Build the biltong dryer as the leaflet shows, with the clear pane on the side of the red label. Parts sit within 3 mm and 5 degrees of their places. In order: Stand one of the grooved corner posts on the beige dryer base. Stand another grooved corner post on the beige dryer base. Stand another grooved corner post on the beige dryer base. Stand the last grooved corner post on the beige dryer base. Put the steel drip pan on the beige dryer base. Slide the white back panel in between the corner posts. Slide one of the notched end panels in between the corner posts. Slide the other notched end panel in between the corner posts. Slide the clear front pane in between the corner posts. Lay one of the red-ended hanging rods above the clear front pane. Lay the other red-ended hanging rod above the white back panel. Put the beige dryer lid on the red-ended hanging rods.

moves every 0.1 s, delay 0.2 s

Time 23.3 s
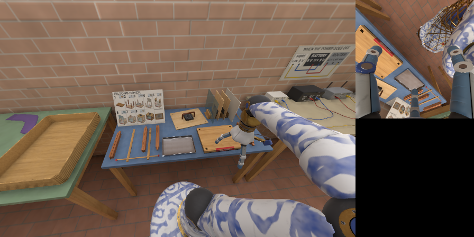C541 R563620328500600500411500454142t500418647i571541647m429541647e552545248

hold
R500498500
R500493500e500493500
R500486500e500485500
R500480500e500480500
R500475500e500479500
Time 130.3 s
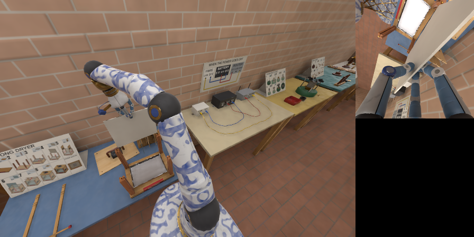C541 R432602368521597510453501588000t500491646i505505646m495505645e486553317

hold
R500500500
hold
hold
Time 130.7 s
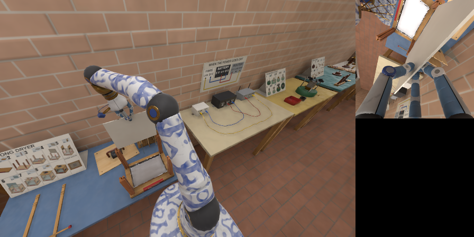C541 R431606368522597510454501589000t500491646i505505646m495505645e486553318

hold
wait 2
R501501500
R501502500
R501502500
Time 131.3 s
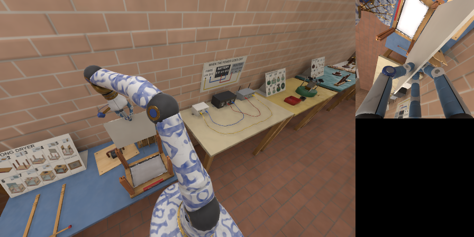C541 R431606368521597510454501589000t500491646i505505646m495505645e486553318

R501502500
R501502500
hold
R500502500
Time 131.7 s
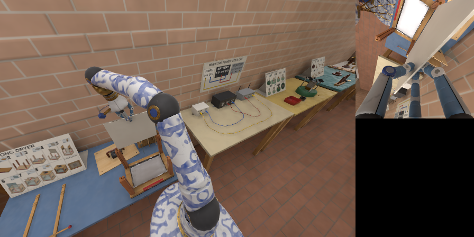C541 R431607368521597510454501589000t500491646i505505646m495505645e486553318

R500504500
R500505500
R500505500
R501505500
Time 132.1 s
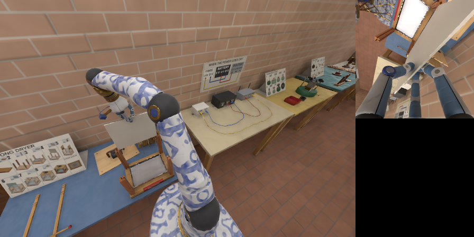C541 R431609368521597510454501589000t500491646i505505646m495505645e486553318

R501505500
hold
hold
hold
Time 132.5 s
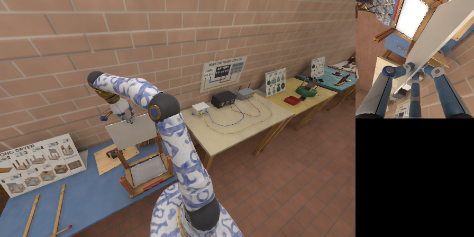C541 R431611368521597510454501589000t500491646i505505646m495505645e487553318

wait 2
R500506499
R500513499
R500517500
R500520500
R500527499
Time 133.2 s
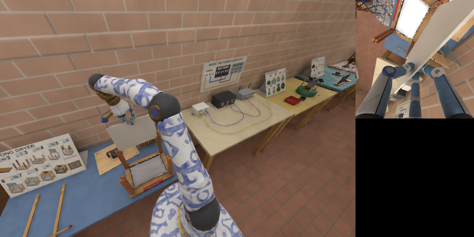C541 R431614368521597510454501589000t500491646i505505646m495505645e487553318

R501533499
R500535500e502506509
R500537500
R501537500
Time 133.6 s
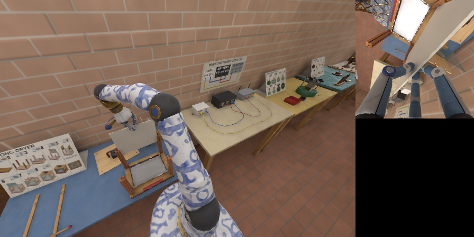C541 R431627368522597510454501589000t500491646i505505646m495505645e487554320

R500536499
R500536499500499501500
R500536500
R501534500
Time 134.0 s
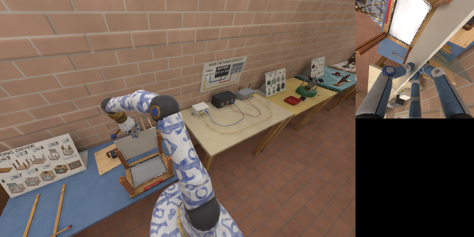C541 R431644368522597510455501589000t500491646i505505646m495505645e486558324

R501531499
R500522500
R500513500
R500508499
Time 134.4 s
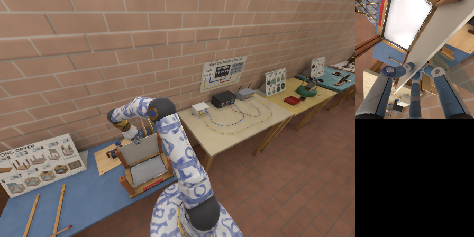C541 R431659368521597510454501589000t500491646i505505646m495505645e483563327

R500507499t500522486i475484478m524484479
Rt500508496i490494494m509494494
Rt500499500i501500500m499500500
Rt500499500i501500500m499501500
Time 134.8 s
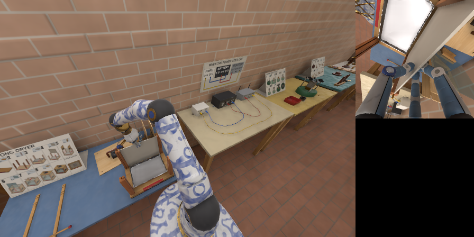C541 R431664368521597510454501589000t500491646i505505646m495505645e482565329

Rt500499499i501500499
Rt500499499i501501499m499501499
Rt500495500i506503500m495502500
Rt500491500i509504500m492503501
Rt500493500m492503501
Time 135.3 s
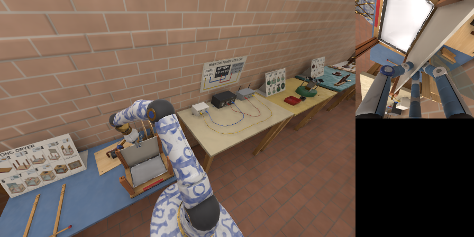C541 R431664368521597510454501589005t500488646i507507646m493507645e482565328

Ri505501500m494502501
Ri503500501
hold
hold
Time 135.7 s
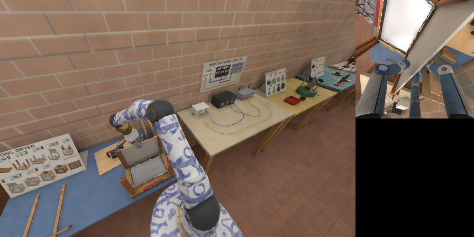C541 R431664368521597510454501589022t500480646i515510646m485510646e482565328

R500491500
R500481501e506495498
R501477501500499500500
R502477503500497500500
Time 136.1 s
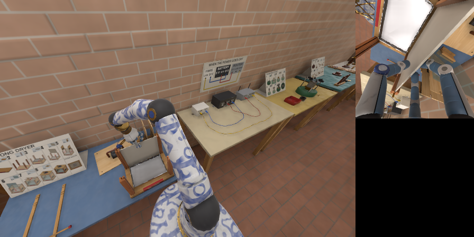C541 R431661368521597510454500589024t500480646i517510647m483510646e483564328

R503480510499492500500
R505485517499486499500
R507487524500481499500
R508488528500477500500
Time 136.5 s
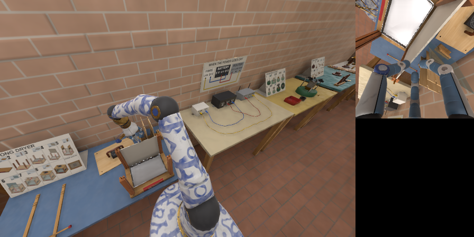C541 R432652371520597512446501584024t500480646i517510647m483510646e486561327

R508492530500475500500
R506498531501474500500
R504504532501475500500
R503508532500475499500
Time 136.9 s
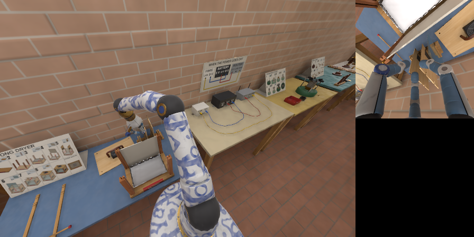C541 R435648384514597518420501560024t500480646i517510647m483510646e491561329

R502509532500475500500e510516517
R502509532501475500500e511517517
R502510532501475500500
R501510532501475500500
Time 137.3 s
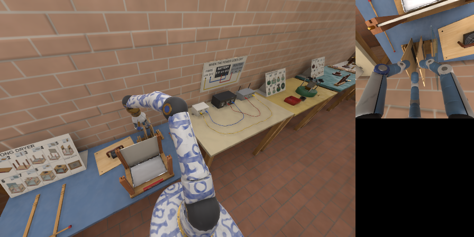C541 R437651398507597522403501525024t500480646i517510647m483510646e495568336

R502510532501475501500
R503510532501475501500
R502509531501476500500
R501508528500479500500
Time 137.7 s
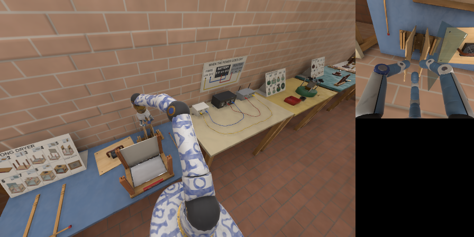C541 R437656413497597524401501486024t500480646i517510647m483510646e498577343

R501506521500484501500
R501505514501489501500
R501502507
R500500502501499500500
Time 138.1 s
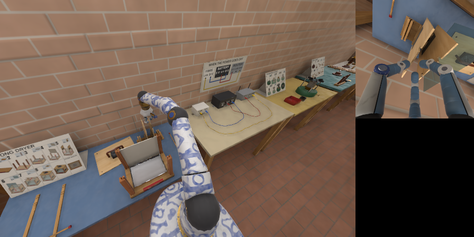C541 R438659423490597521409500459024t500480646i517510647m483510646e497588348

hold
hold
hold
R500506500500499500500
R501513500
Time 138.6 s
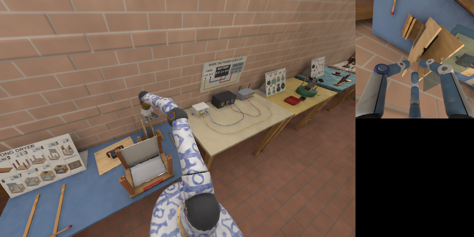C541 R438660425490597522410500456024t500480646i517510647m483510646e497590349

R501516500
R501514500
R500512500
R500511499t500502501i497498500m501499501
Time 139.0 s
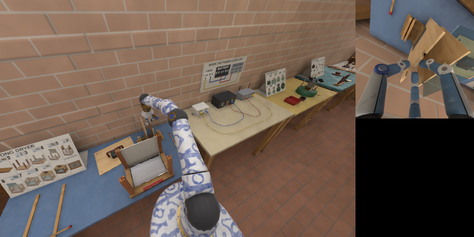C541 R438665425489597522410500455024t500480646i517510647m483510646e497592349

R500507499t500504501i495497500m503498501
R500503500t500505500i495497500m504497500
Rt500506500i495497500m505497500
Rt500506500i495497500m505497500
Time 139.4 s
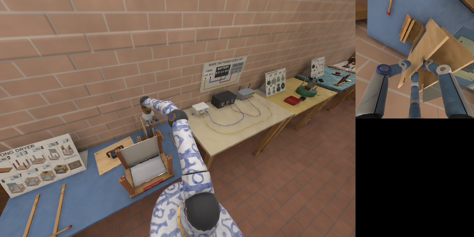C541 R438669425489597522410500456018t500483647i514508647m485509647e497593350

R500500500t500505500i495497500m505497500
Rt500506499i494497499m505497499
Rt500500499i494496499m506497499
Rt500507496i491494494m508495495
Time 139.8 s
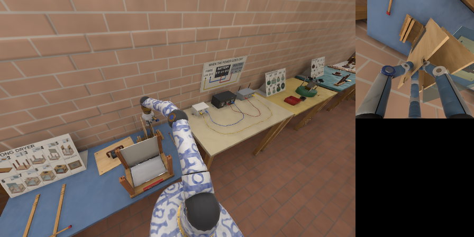C541 R438669425489597522410500456007t500488647i509506648m490506647e497594350

Rt500519489i480486483m520487484
Rt500529481i470481471m530482471
Rt500530479i469480469m532481469
Ri468480468
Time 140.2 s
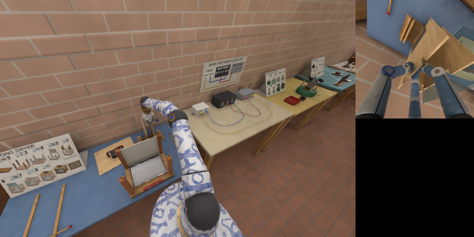C541 R438670425489597522410500456000t500490646i505504646m494504645e497594350

Rt500528480
hold
R500498500
R500491500
R500483500
R500478499
R500476499
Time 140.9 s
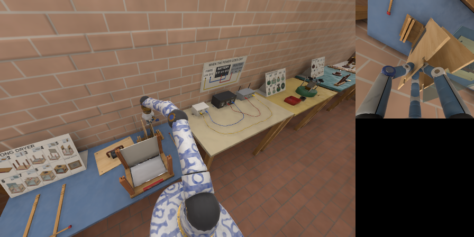C541 R438668425489597522410500456000t500491646i505504646m495504645e497593350

R500475500e502494498
R500476500e501495498
R501479501
R500482500
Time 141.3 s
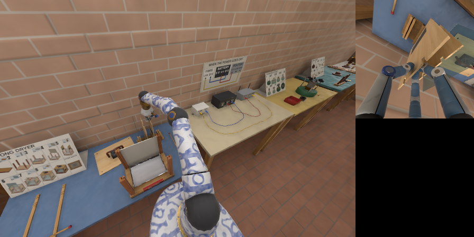C541 R438658425489597522410500455000t500491646i505504646m495505645e497589349

R500490500
R500497500
hold
hold
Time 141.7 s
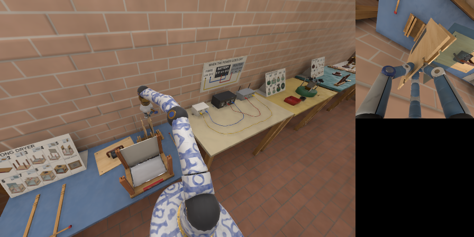C541 R438651425489597522410500455000t500491646i505504646m495505645e497587348

R507489495
R515477491
R525464487
R531457484
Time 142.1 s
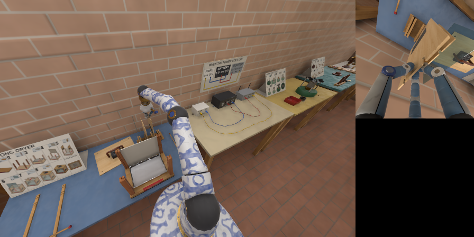C541 R440649424489597522410500455000t500491646i505504646m495505645e499586347

R534452481
R534450481
R534450481e527473479
R533451480
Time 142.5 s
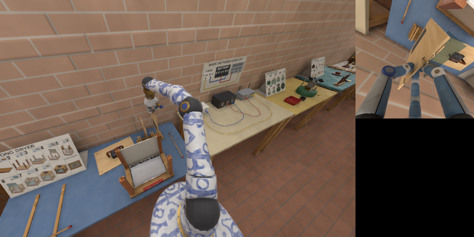C541 R452631417489597523411500455000t500491646i505504646m495505645e511570340

R533453474
R529458465
R520470454498499500500
R511483443e518468451
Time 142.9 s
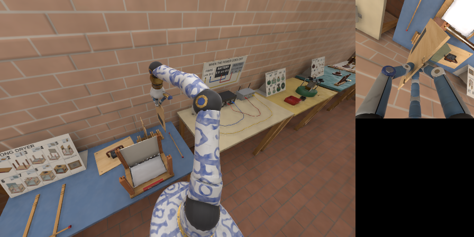C541 R466609407489597523411500455000t500491646i505504646m495505645e523556328

R505493437e512469444
R502498437e502473439
R501501443e496479441
R500503451e499487453
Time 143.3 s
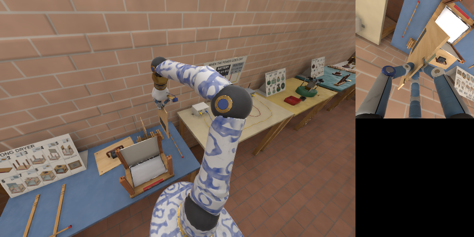C541 R472601384488597523411500454000t500491646i505504646m495505645e530542306

R500505467e505495475
R501506482e508499490
R500508492e505500498
R500508497e501500500
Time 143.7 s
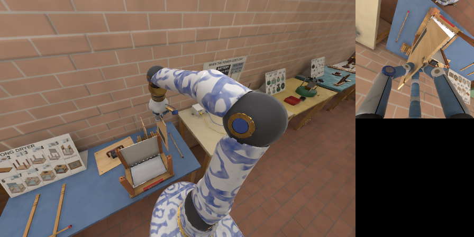C541 R472602364489597523411501454000t500491646i505504646m495505645e530535286

R500504499
hold
hold
hold
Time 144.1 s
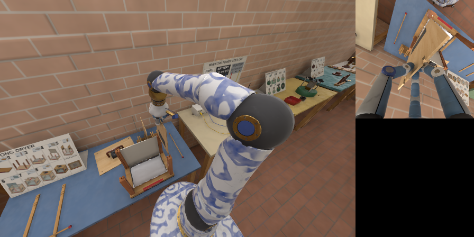C541 R472605361489597522411500454000t500491646i505504646m495505645e531535285

hold
hold
R500500500
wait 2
R500501500
R500502501
R500502501
R500502500
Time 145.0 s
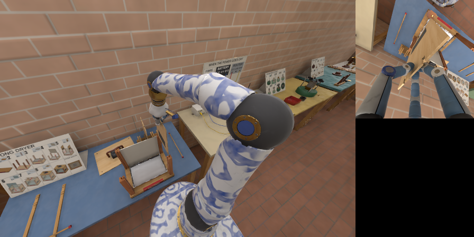C541 R472606361489597522411500454000t500491646i505504646m495505645e531535285

hold
hold
R500502500
R500505500
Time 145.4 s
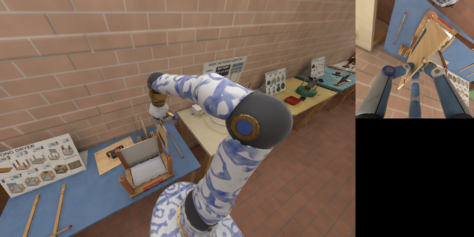C541 R472607361489597522411500454000t500491646i505504646m495505645e530535286

R500505500
R500505500
R501505500
R500505500
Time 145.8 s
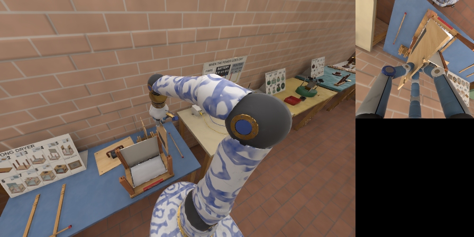C541 R472608361489597522411500454000t500491646i505504646m495505645e530535286

R500503500
hold
hold
hold
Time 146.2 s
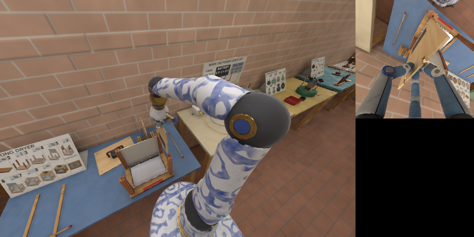C541 R472611361489597522411500454000t500491646i505504646m495505645e530535286

hold
R500506500
R500513499
R500517499e495499499
R500520500e493499500
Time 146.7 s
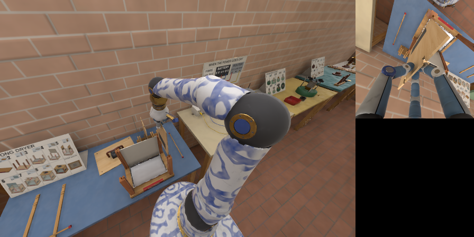C541 R472612362489597522411500454000t500491646i505504646m495505645e530535286

R500526500e492500503
R500533500e492500507
R500536499e495502512
R500536500e500504517
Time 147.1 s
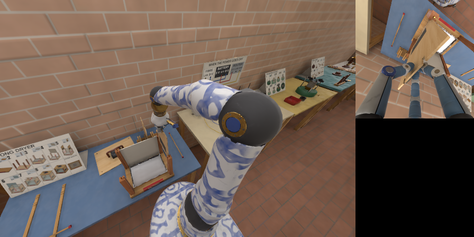C541 R472622361489597522411500454000t500491646i505504646m495505645e526535287

R500536500501500501500e501506521
R500537500e501507523
R500537499e499508524
R499536499500499500500e496509524
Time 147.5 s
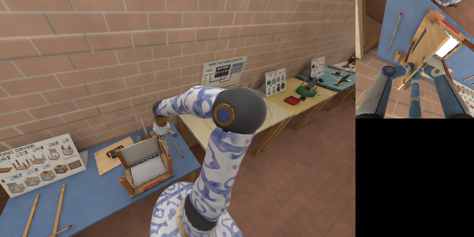C541 R472638361489597522411500454000t500491646i505504646m495505645e526537295

R499535499
R500531500
R500522500
R500513499
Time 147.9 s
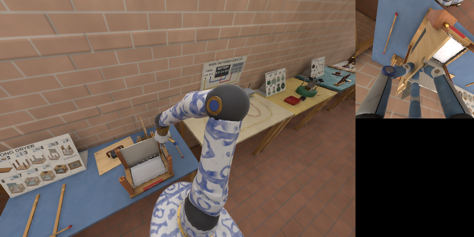C541 R472655361488597521411500454000t500491646i505504646m495504645e525541306

R500508499
R500507500t500522486i475484478m524485479
R500504500t500508496i490494494m509494494
Rt500499500i501500500m499500500
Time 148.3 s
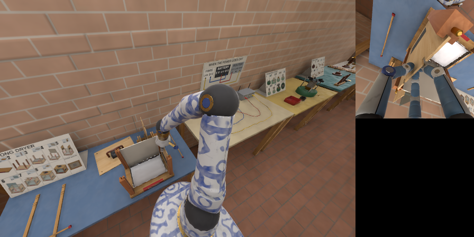C541 R472663361488597522411500454000t500491646i505504646m495504645e522543311

Rt500499500i501500500m499500500
Rt500499499i501500499m499501499
Rt500499499i501501499m499501499
Rt500495500i506503500m495502500
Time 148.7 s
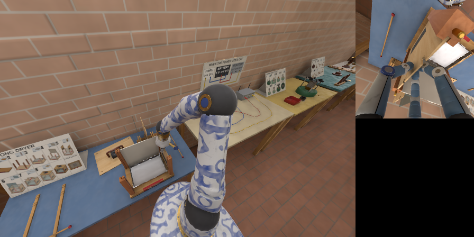C541 R472664361488597522411500454004t500488647i506506646m493506646e522543312

Rt500491500i509504501m492504501
Rt500493500
Rt500497500i506502500m495502501
Ri503501500
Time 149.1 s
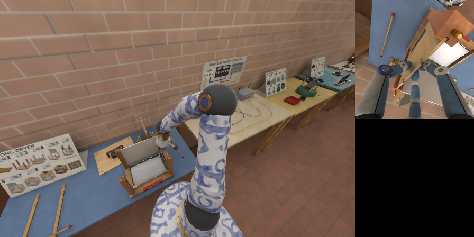C541 R472664361488597522411500454014t500483646i511508646m489508645e522543312

hold
Rm499500500
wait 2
R500490500
R500480501
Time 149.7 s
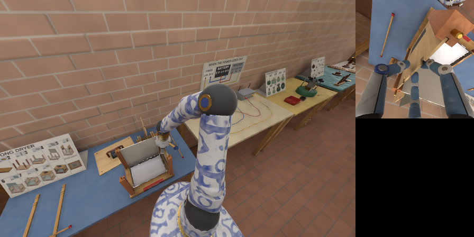C541 R472664361488597522411500454023t500480646i517510646m484510646e522543312

R499476502
R496476508
R488478523
R480482537
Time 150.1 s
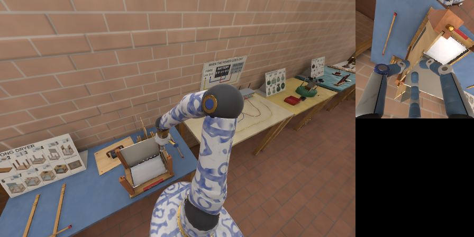C541 R472656362488597522411500454023t500480646i517510646m483510646e524541307

R472490547500501501500
R466496551500501501500
R461504550e480534547
R457511548e473539545
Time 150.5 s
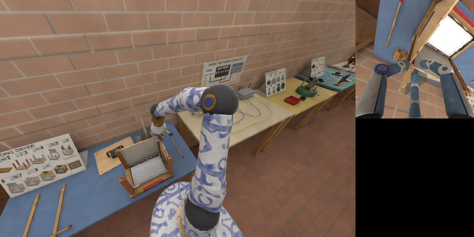C541 R463649376488597521411499454023t500480646i517510646m483510646e523546316

R455515547501501501500
R456515546
R456515545
R459514542502501501500
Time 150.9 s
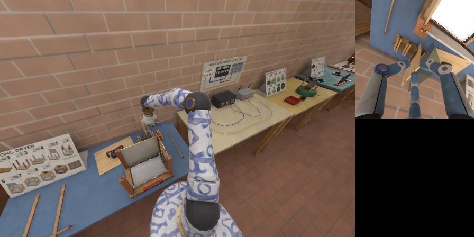C541 R446652398488597519411498455023t500480646i517510646m483510646e512564336

R468511532
R478507522
R488503512
hold
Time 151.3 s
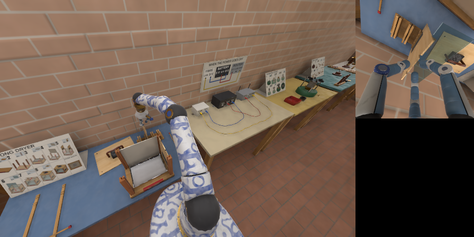C541 R429659415487597519410497456023t500480646i517510646m483510646e494585346

hold
hold
R500500500
hold
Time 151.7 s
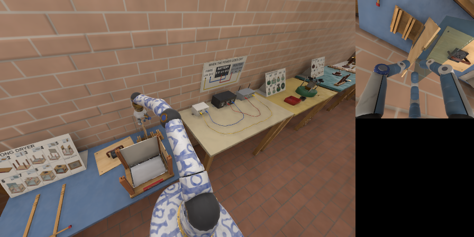C541 R426659419487597520410497456023t500480646i517510646m483510646e489589346

hold
R501507500
R501514501
R501515501
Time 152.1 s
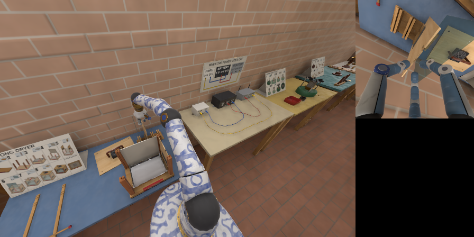C541 R426660419487597521410497456023t500480646i517510646m483510646e489589346

R500514500
R500513499
R499512499t500502500i498498500m502499500
R500508500t500504500i496497500m504498500
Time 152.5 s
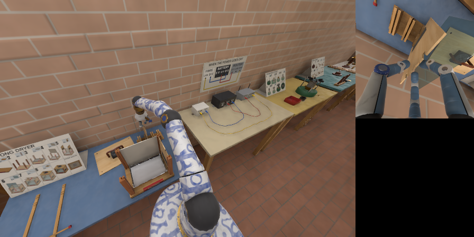C541 R426667419487597521410497456023t500480646i517510646m483510646e489591347

Rt500504500
R500500500t500504500i496498500m504498500
R500500500t500504500i496498500m504498500
Rt500504500i496498500m504498500
